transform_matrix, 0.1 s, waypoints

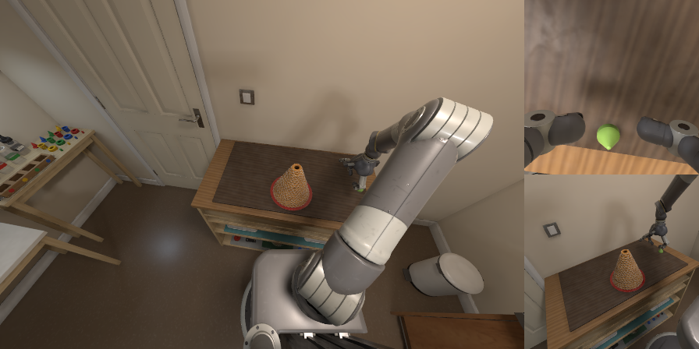R 559 -323 116, 5 0 -100, 100 1 5, 44, tips 0 -35 158, 30 124 157, 0 32 160, -30 125 157. Base. Camera 15 156 872, 61 0 -79, 0 -100 0
matrix: -0.011 0.999 0.047 0.559 1.000 0.011 0.002 -0.323 0.002 0.047 -0.999 0.116; gripper: 0.044; thumb: 0.000 -0.035 0.158; index: 0.030 0.124 0.157; middle: 0.000 0.032 0.160; ring: -0.030 0.125 0.157
base: 0.000 0.000 0.000

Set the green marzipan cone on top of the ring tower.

matrix: -0.009 0.998 0.064 0.564 1.000 0.010 -0.002 -0.365 -0.003 0.064 -0.998 0.094; ring: -0.030 0.124 0.158
